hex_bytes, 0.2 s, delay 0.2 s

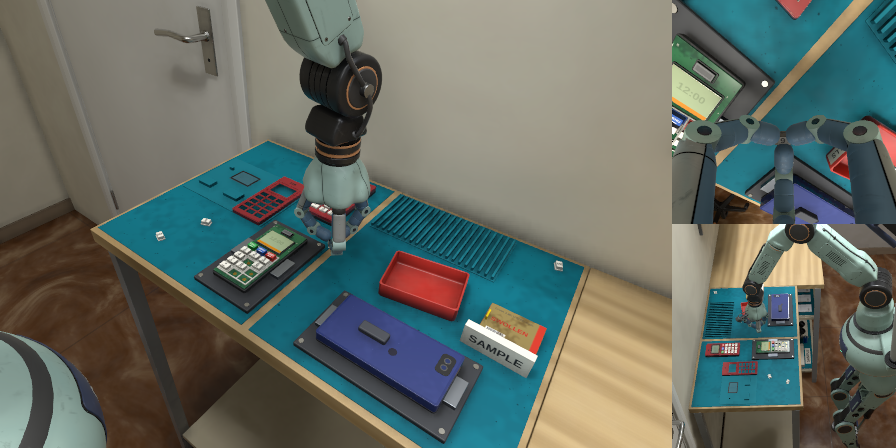R 14 425 507, 1 100 0, 91 0 -41, 9, tips 0 -13 132, 10 5 132, -12 7 133. Base. Camera 471, 2 61 79, 100 -4 0

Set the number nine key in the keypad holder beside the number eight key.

6046F3805804802B2FFFF80080D7EF7E67F47F280D7F37F3800800800
